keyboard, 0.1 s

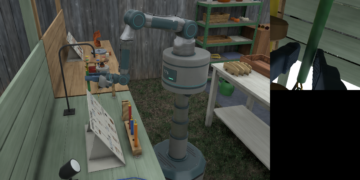R -329 596 1365, -100 0 7, -7 1 -100, 28. Base. Camera 1676, -1 45 89, 100 2 0

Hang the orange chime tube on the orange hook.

> d10 s1
